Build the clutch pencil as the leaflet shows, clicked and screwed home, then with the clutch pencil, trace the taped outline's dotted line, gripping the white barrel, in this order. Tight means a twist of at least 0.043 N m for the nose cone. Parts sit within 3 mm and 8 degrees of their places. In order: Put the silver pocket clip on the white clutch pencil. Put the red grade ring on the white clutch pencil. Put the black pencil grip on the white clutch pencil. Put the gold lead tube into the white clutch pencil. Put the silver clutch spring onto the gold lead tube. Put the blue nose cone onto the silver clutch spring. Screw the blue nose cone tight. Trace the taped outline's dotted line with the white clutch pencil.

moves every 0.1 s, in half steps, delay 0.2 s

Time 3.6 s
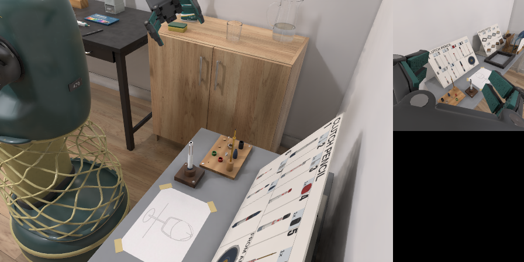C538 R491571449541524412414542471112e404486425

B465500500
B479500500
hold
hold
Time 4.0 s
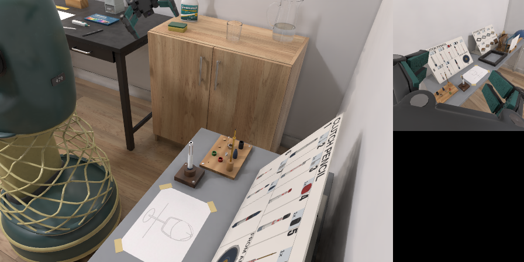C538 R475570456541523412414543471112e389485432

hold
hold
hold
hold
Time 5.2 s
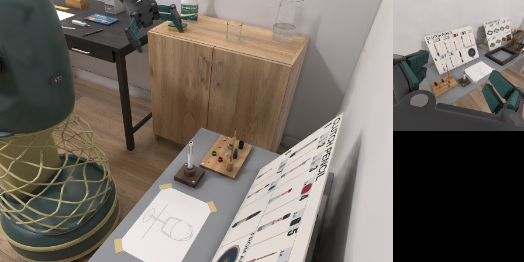C538 R481579448552535422415532458112e388488419

R531540460505472522500e494530415
R530540459505472522500e493532418
R529540461504472520500e491534419
R527540462504472518500e490536422
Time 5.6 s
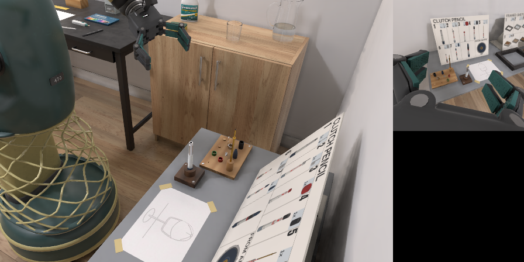C538 R489589438560548436422519441112e388496397

R528538459502472519500e489538424
R528538459502470519500
R529538461502470519500
R527538462502472519500
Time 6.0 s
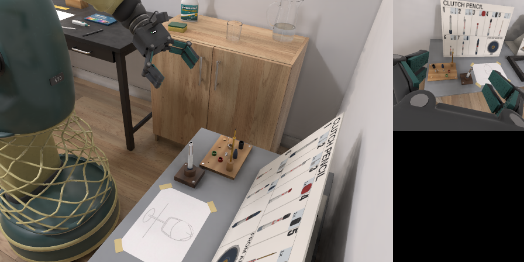C538 R494596430564557448432511428112e387502385

R525536463502472519500
R525532467500474515500e491536449
R517524475499480512500e497530462
R512516484500488509500
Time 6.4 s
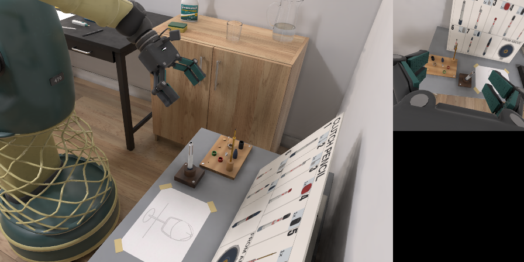C538 R501605421565567464450502413112e384512370

R506506493
R502502499500498500500
hold
hold
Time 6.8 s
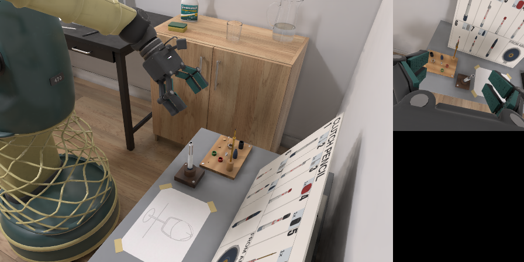C538 R503608419564570467455500411112e384514367

R498498501
hold
R498498501
R499498503
hold
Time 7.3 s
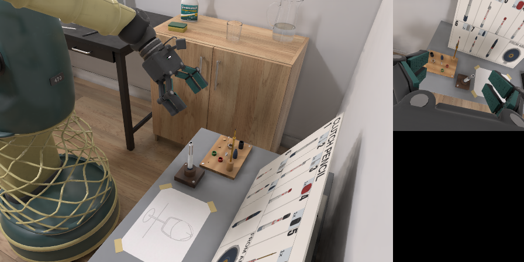C538 R502608419564569467455500411112e383514367

hold
hold
R508510503500500500460
R521520508499498498460
R540538515498496495460
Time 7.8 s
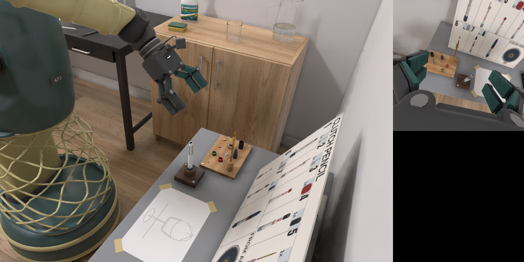C538 R502607419564569467455500411112e383514367

R553550521494494492460e568528516
R561560524493494490466e577538516
R566564526495494489500e581544519
R566564526495494489500e581548519
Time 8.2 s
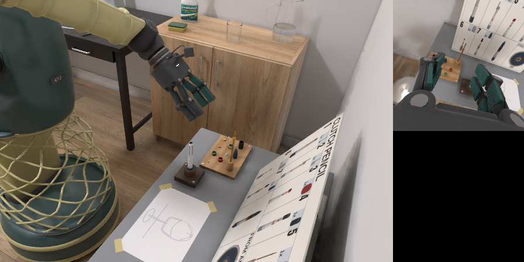C538 R510615422567567468457500410056e393517370

R566562526494494487500
R562562523496492486500
R558558523497492488500
R542544516497496493500e547542512
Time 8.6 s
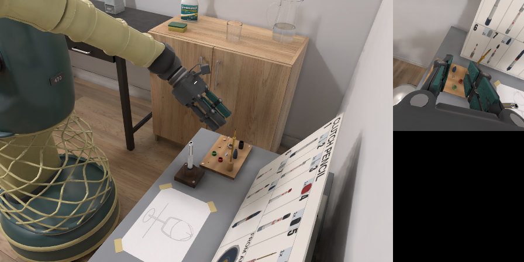C538 R524629428574560468461499408035e411527375

R527526512498498495500e531532506
R513512505498498496500
hold
hold
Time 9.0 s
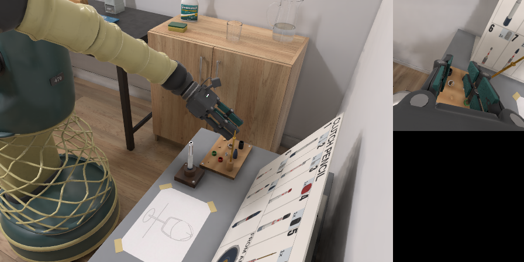C538 R534639432578555470464500407035e421536378

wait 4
R502500499
hold
R501500502
hold
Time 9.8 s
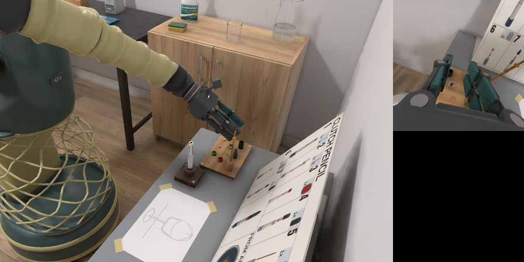C538 R534639432579554470465500406035e422537378

R498502501500500500493
R498512501
R500526500
R501540502
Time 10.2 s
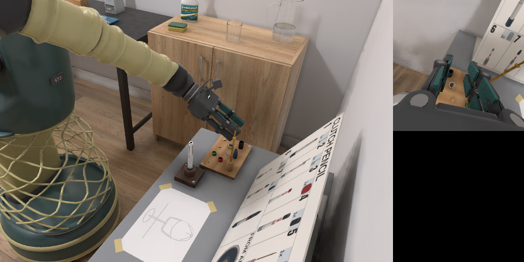C538 R534640432579554470465500406035e422537378

R501546502e520534496
R498538501
R498526501
R500510500
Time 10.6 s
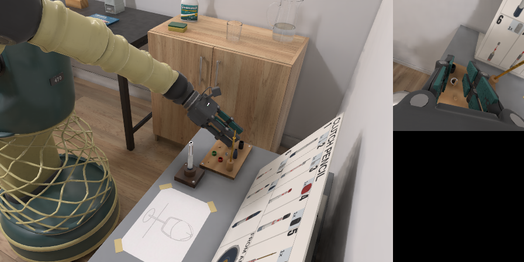C538 R534648432578554470465500406028e426543377

hold
hold
R498500501500500500473
hold
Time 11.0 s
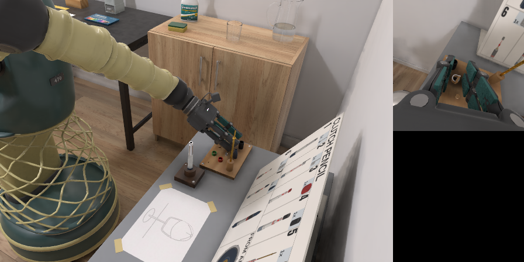C538 R534650432579554470465500406028e427544378

hold
hold
hold
hold
